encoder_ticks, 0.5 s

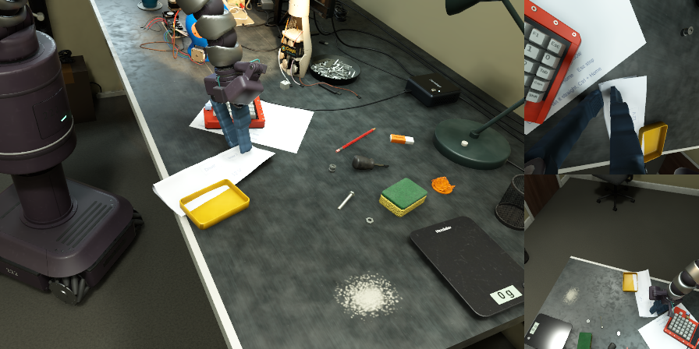R joints -1 18 -2 15 -7 16 119, 744 -2 13, 30 -10 -95, 89 -33 32, 19. Torso joints 16. Camera 1069 -870 713, -23 73 -65, 93 36 8
2037,2254,2028,2224,1969,2225,3396,19,16

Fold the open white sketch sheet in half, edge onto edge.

2064,2233,1974,2271,1948,2158,3496,11,16
